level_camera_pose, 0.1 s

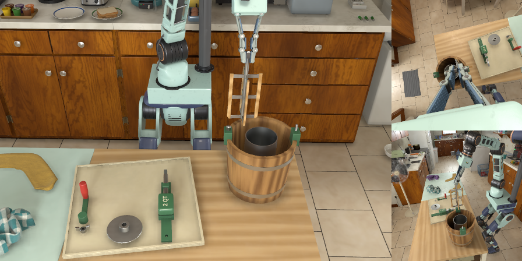R 156 595 1158, 0 91 -41, -100 -1 -4, 11. Base. Camera 1117, 0 60 80, 100 0 0
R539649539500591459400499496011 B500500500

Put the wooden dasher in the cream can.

R551652540499591458400499500000
